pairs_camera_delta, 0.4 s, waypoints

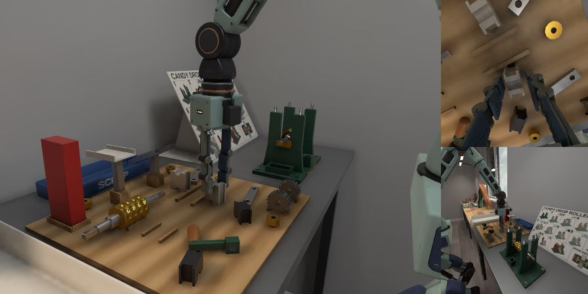R -11 71 666, -3 96 27, 68 -18 71, 37. Base. Camera 312, 3 -96 -28

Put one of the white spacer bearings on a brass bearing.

position x=+0 y=+5 z=+1 rotation rx=+0.1 ry=-0.1 rz=+0.1 grip=-25 | base forward=+0 left=+0 turn_left=+0.0
